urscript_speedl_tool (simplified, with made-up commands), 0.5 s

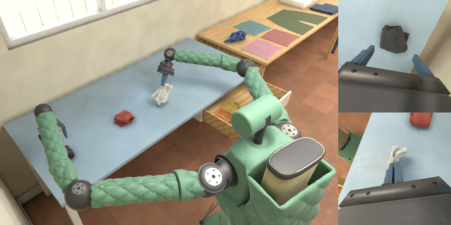R -53 1077 1520, -26 79 -55, -95 -10 30, 3. L -627 1090 1016, 0 100 1, -73 1 -68, 105. Base. Camera 2031, -1 66 75, 100 1 0

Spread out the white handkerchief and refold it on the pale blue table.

right: speedl(in_tool([-0.040, -0.107, 0.054, -0.20, -0.11, -0.30]), a=5)
right: rq_move(253)
left: speedl(in_tool([0.000, 0.001, 0.000, 0.00, 0.00, 0.00]), a=5)
left: rq_move(11)
set_base([0.000, 0.000, 0.000])
